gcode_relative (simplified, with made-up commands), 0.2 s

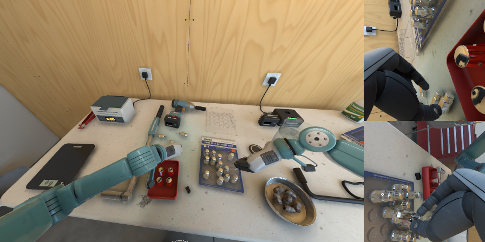R 443 -183 103, 42 35 -84, -60 80 3, 3, tips 15 33 124, 16 58 125, 7 45 62. L 500 94 55, 56 27 -78, -45 89 -1, 17, tips 15 -25 124, 15 -70 126, 6 -43 74. Base. Head 6 43. Camera 190 9 534, 73 8 -68, 11 -99 0

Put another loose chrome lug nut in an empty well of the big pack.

T1 G91 G1 X0.0 Y0.0 Z0.0 A0.0 B0.0 C0.0 S0.0
T2 G91 G1 X3.4 Y4.1 Z-2.7 A-0.2 B1.0 C1.5 S16.7
